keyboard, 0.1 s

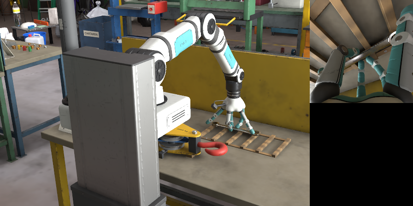R 328 809 1787, 0 100 0, 57 0 82, 27, tips 0 -22 147, 111 -36 131, 13 17 146, -13 17 147, -110 -35 132. Base. Camera 833, -1 35 94, 100 4 0

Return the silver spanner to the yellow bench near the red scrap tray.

> x4 thumb 0 4 -1 middle -3 -4 0 ring 2 -3 0 little 2 0 2
